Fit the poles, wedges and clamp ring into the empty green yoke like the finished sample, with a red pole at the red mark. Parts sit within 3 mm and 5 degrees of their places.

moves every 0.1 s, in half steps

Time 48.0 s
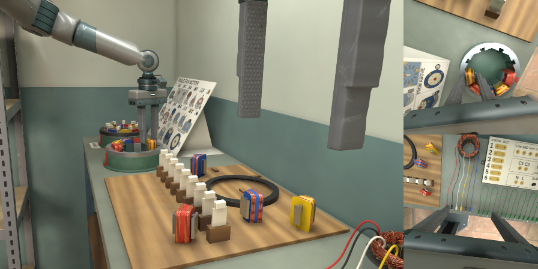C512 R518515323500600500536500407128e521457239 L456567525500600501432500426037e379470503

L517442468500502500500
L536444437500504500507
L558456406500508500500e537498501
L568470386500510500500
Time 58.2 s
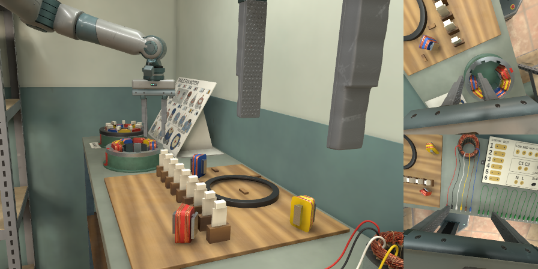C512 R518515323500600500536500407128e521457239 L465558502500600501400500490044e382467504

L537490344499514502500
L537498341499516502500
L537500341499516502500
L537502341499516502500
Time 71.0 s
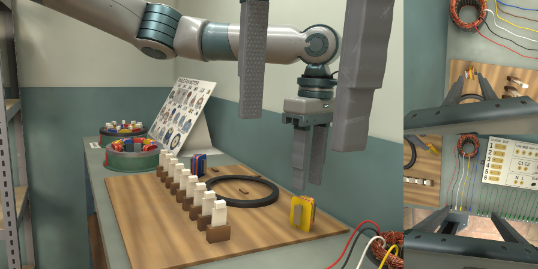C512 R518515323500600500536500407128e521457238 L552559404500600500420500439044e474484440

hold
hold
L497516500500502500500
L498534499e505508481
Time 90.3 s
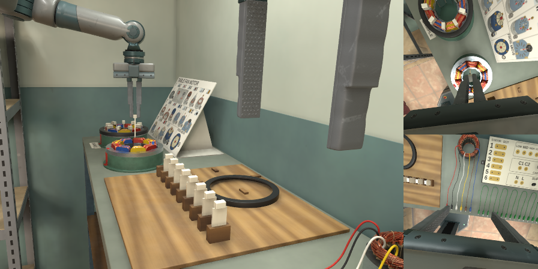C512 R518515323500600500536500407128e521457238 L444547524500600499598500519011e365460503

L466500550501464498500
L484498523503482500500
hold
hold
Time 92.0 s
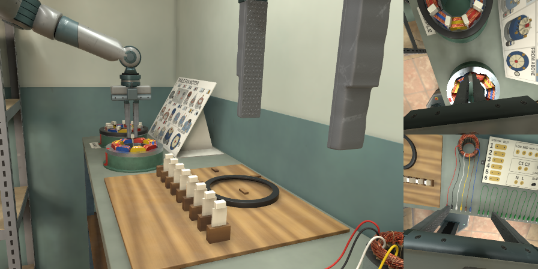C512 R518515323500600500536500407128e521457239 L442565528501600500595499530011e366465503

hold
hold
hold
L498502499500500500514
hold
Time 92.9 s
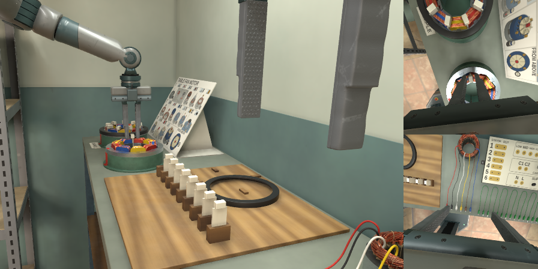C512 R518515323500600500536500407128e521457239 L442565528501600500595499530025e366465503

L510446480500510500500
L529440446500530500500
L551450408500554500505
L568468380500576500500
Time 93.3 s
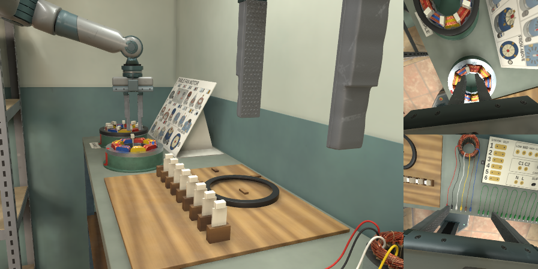C512 R518515323500600500536500407128e521457239 L446556521501600500599499516030e366463503

L577486368500590500500
L579498366500596500500e568538500
L575504368500598500500
L573504370500600500500
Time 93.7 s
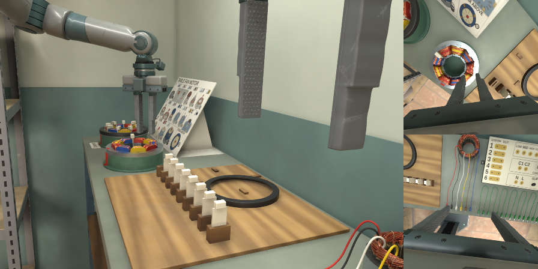C512 R518515323500600500536500407128e521457239 L458555501501600500595499468030e376469503

L573504367500600500500
L575506364500598500500
L572504371502586501500
L561504388502568501500
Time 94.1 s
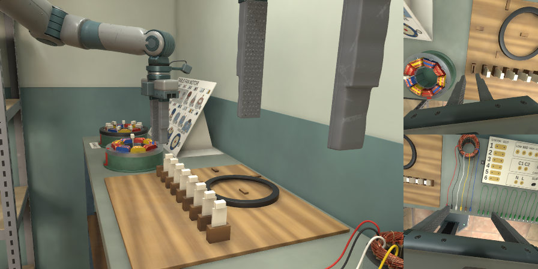C512 R518515323500600500536500407128e521457239 L472557476500600500554500416030e391478501

L544502420500546500500
L523500457
hold
L498498496500502500500
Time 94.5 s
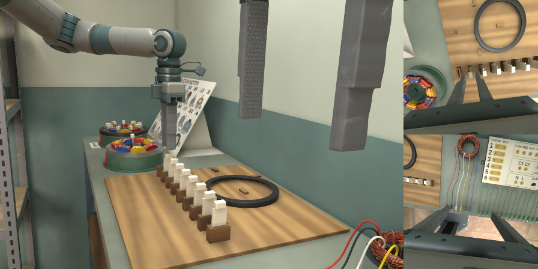C512 R518515323500600500536500407128e521457239 L478557466500600500536500407030e400481498

hold
L498498499500500500500
L498506499
L497522500500502500500e504504498
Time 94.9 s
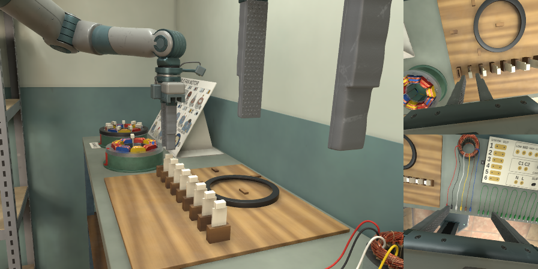C512 R518515323500600500536500407128e521457238 L478557466500600500536500407030e400481498

L497534500
L497536500
L498528499
L498518499
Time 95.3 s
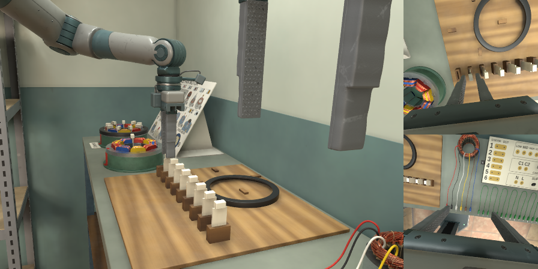C512 R518515323500600500536500407128e521457238 L478563466500600500535500406030e400483498

L498508499500500500470
hold
hold
hold
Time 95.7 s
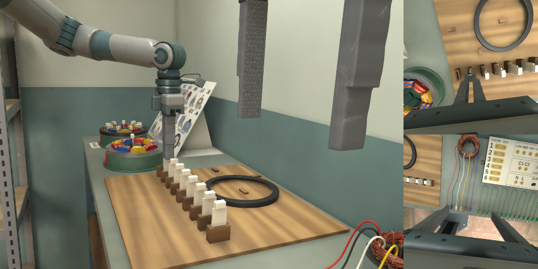C512 R518515323500600500536500407128e521457239 L478565466500600500535500406011e400484497

L498486499
L498468499
L498446499
L498428499
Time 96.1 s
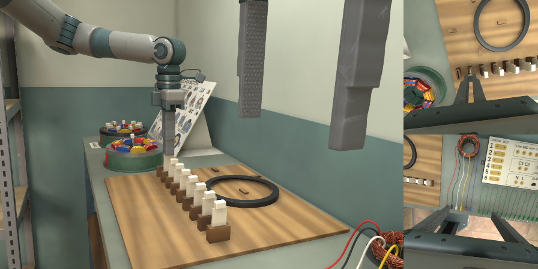C512 R518515323500600500536500407128e521457239 L478560466500600500535500406011e400482498

L491424515500494500500
L479430547500484500500
L462446582500472500500
L453462610500460500500
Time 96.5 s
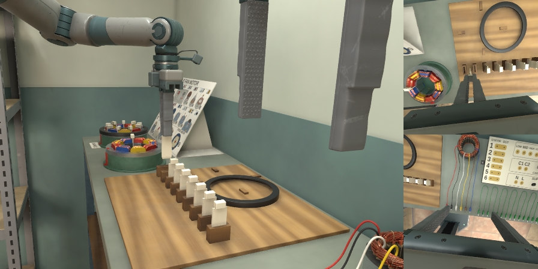C512 R518515323500600500536500407128e521457239 L475549473500600500542500409011e395476501

L445476627500452500500
L441488634500446500500
L440496636500444500500e434460510
L440498636500442500500
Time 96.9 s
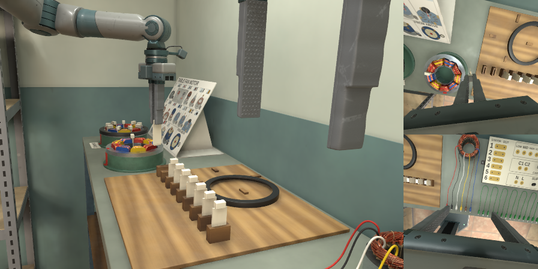C512 R518515323500600500536500407128e521457238 L466546495500600499568500427011e382469503

L443498636503442500500
L443500636503446500500
L446502622503454500500
L453502603501464498500
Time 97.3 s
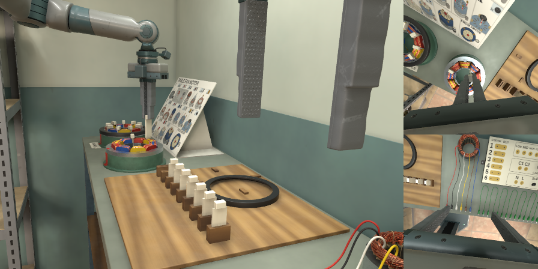C512 R518515323500600500536500407128e521457238 L456546519500600500588500453011e373464504

L467500568501476498500
L483500535
L494496511502496501500
hold
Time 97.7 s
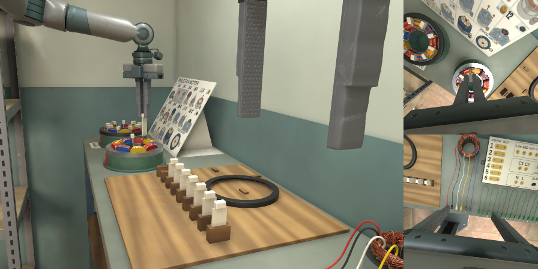C512 R518515323500600500536500407128e521457239 L452547528500600500593499462011e372463504

L500496497
hold
hold
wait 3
L499512494
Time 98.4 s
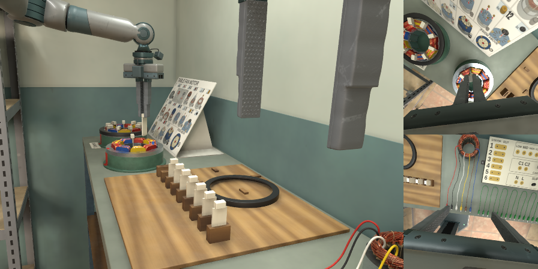C512 R518515323500600500536500407128e521457239 L452547528500600500593500462011e372463504

L499530492
L499550492
L499562494
L498568496
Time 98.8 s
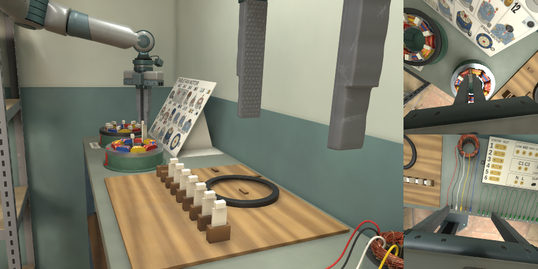C512 R518515323500600500536500407128e521457239 L452554527500600500593500462011e373466503

L500566497
L497550498
L498532499
L498516499
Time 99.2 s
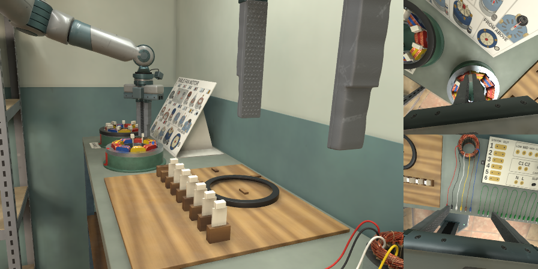C512 R518515323500600500536500407128e521457239 L452564527500600500593500462011e375470503

hold
L500498497
hold
hold
L498496499501500498514
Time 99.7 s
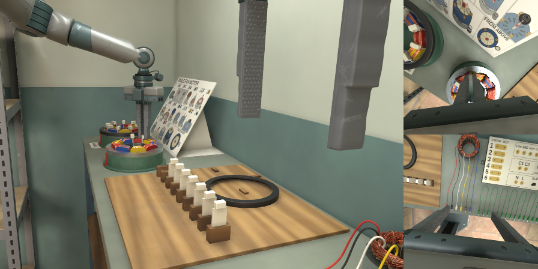C512 R518515323500600500536500407128e521457239 L452565527500600500593500462011e375470503

hold
hold
hold
L500486497
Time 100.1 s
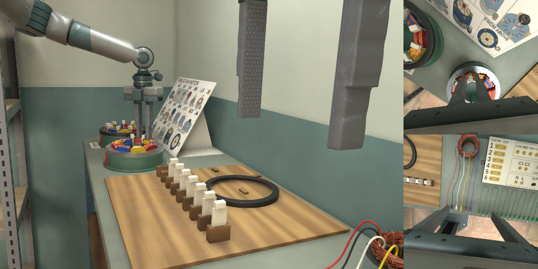C512 R518515323500600500536500407128e521457239 L452565527501600500593500462025e375470503

L500466497
L506450479500504500500
L519444449500512500500
L532454413499524502505e513490503
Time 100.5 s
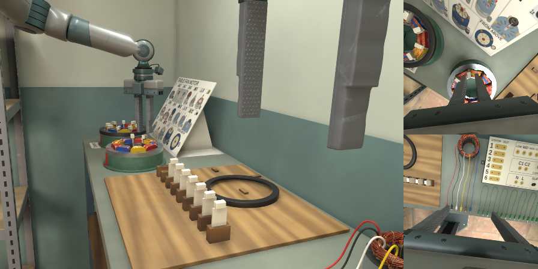C512 R518515323500600500536500407128e521457239 L453559525501600500592499460025e373468503

L544468387500532500500
L551482372500540500500
L554494365500544500500
L555500363499546502500
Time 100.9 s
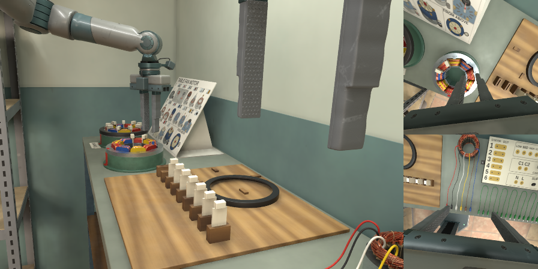C512 R518515323500600500536500407128e521457239 L462555504501600501581500441030e378469503

L553504364499548502500
L553504364499548502500
L554504362500548500500e579538486
L554504365500546500500e588536482
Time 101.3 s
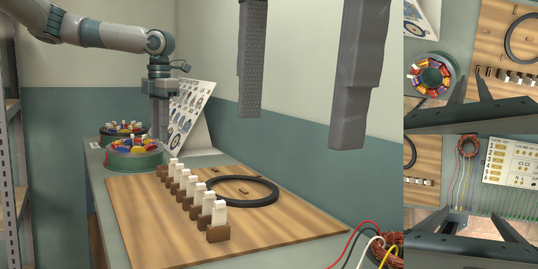C512 R518515323500600500536500407128e521457239 L471556481500600500560500420030e390476501

L554504365498544499500
L549504378498538499500
L540502397498528499500
L527502430500518500500
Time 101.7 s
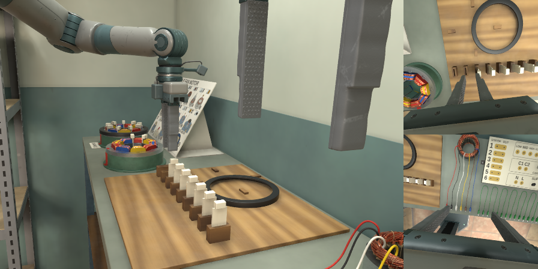C512 R518515323500600500536500407128e521457239 L480557459500600500540500408030e404482497

L512500461
hold
L500498497
hold
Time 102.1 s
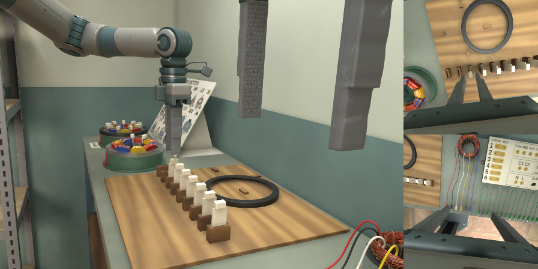C512 R518515323500600500536500407128e521457239 L482557455500600500536500407030e408484496

hold
hold
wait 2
L499498502
hold
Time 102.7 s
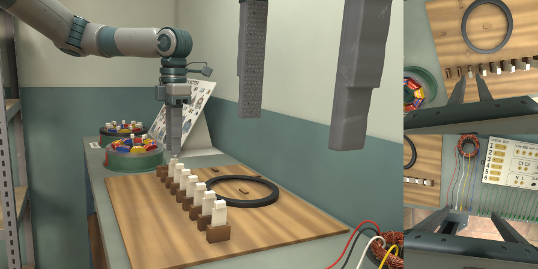C512 R518515323500600500536500407128e521457238 L482557455500600500536500407030e408484496

hold
L498498499
hold
L498502499
L498514499500502500500
L500528497500504500500
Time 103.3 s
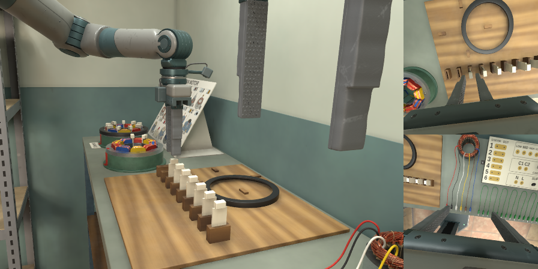C512 R518515323500600500536500407128e521457239 L483558455500600500536500407030e408484496

L500536497
L498534499
L497524500500502500500
L498512499500502500470
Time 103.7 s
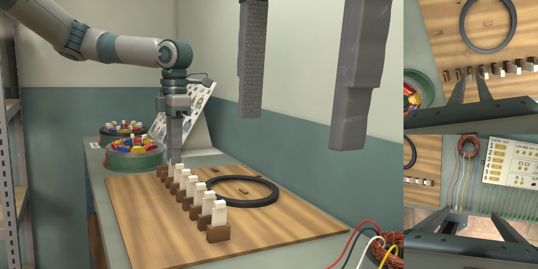C512 R518515323500600500536500407128e521457239 L483564455500600500534500406030e408487495

L498504499
hold
hold
L498496499
L498480499
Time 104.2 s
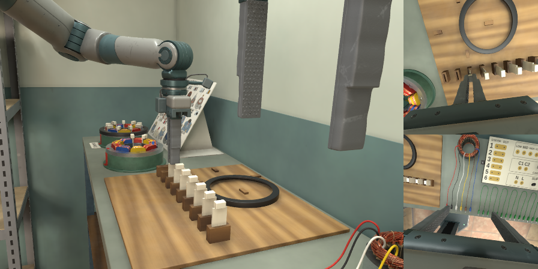C512 R518515323500600500536500407128e521457239 L483564455500600500534500406011e408487494

L498458499
L498434499
L496422505
L485426532500498500500
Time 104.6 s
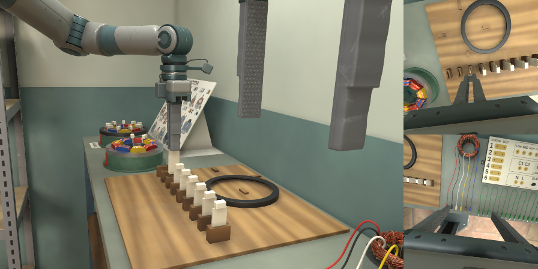C512 R518515323500600500536500407128e521457238 L482554455500600500534500406011e408483496

L476436567500496500500
L464454606500494500500
L455470627500492500500e422448528
L449484640500490500500
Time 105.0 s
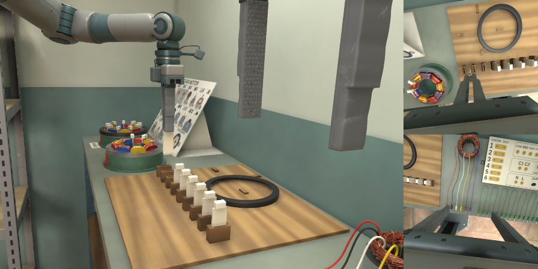C512 R518515323500600500536500407128e521457238 L476546473500600500537500407011e398475501

L448492645500490500500
L448496645500490500500
L450498643503490500500
L450500643503490500500
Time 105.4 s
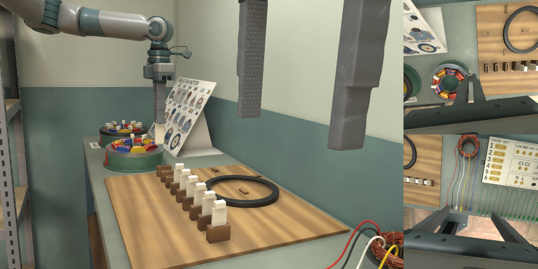C512 R518515323500600500536500407128e521457238 L468546499500600499543499410011e384468503

L451500639503492500500
L457502621503494500500
L465502594503496500500
L478500554
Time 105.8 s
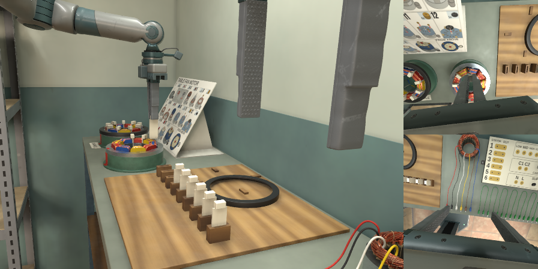C512 R518515323500600500536500407128e521457238 L461547519500600500546500411011e378465504

L489498524
hold
hold
hold
hold
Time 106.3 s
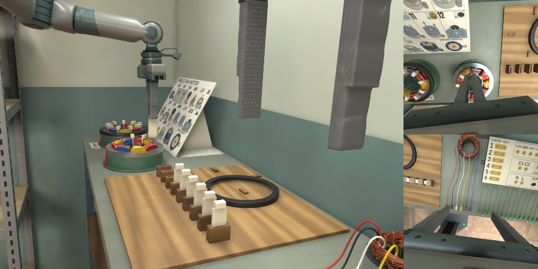C512 R518515323500600500536500407128e521457239 L460547521500600500546500411011e377465504

hold
hold
L501496496
hold
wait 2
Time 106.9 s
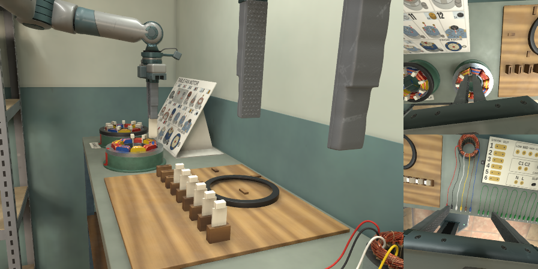C512 R518515323500600500536500407128e521457239 L460547521500600500546500411011e378465504

L498514496498498499500
L500532497
L498552499
L498562499498500499500e515520497
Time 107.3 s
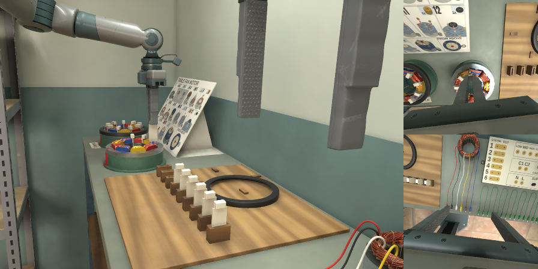C512 R518515323500600500536500407128e521457239 L460553521500600499547499412011e378467503

L498568499
L498566496500500500500
L498550496
L498532499
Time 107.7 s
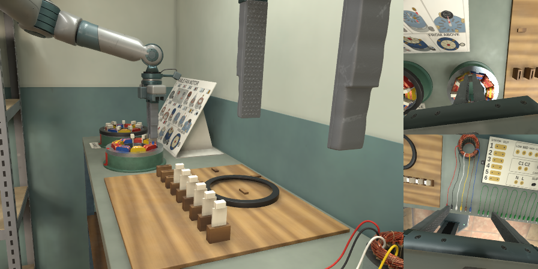C512 R518515323500600500536500407128e521457238 L460564521500600499547499412011e380471503

L500514497
hold
hold
L500498497500500500514
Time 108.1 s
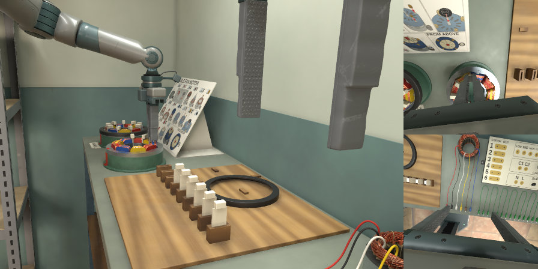C512 R518515323500600500536500407128e521457239 L460565521500600499547499412015e381472502

hold
L498498499
hold
L497494498
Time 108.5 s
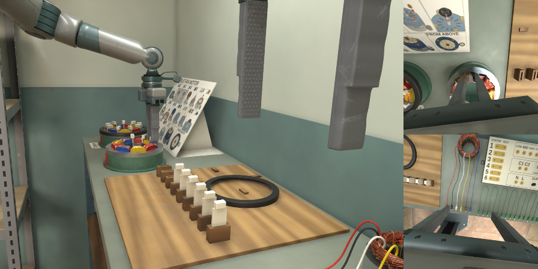C512 R518515323500600500536500407128e521457239 L460565521500600499547499412025e381472502

L497476498
L501456493
L513444464500502500500
L522446429500502500505
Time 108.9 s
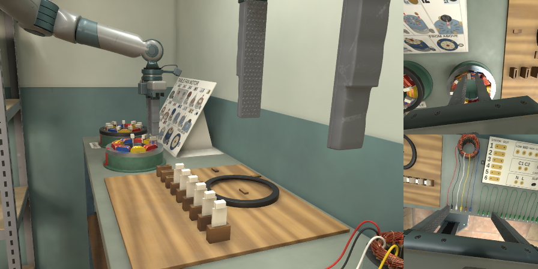C512 R518515323500600500536500407128e521457239 L461559518500600499546499411025e380470503

L535460393500504500500
L541474372500506500500
L548488360500506500500e549520495
L547498357500506500500
